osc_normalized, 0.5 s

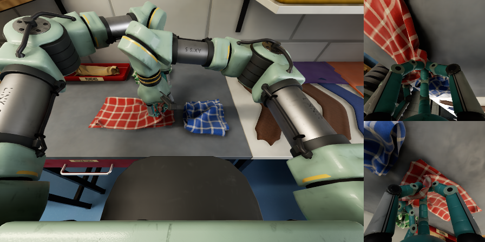R 438 83 844, 15 -1 -99, -18 98 -3, 2, tips 0 -12 144, 7 3 142, -8 1 141. L 527 82 845, -32 -3 -95, 94 -14 -31, 2, tips 0 10 143, 8 -4 143, -7 -3 142. Base. Head 0 52. Camera 102 1 1207, 62 0 -79, 0 -100 0

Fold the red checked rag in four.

[-0.003, -0.002, 0.004, -0.001, -0.005, 0.001, 0.78, 0.000, 0.000, 0.000, 0.000, 0.000, 0.000, 0.000, 0.000, 0.000, 0.002, -0.003, 0.009, 0.000, 0.000, 0.000, 0.74, 0.000, 0.000, 0.000, 0.000, 0.000, 0.000, 0.000, 0.000, 0.000, 0.000, 0.000, 0.000, 0.000, 0.000]
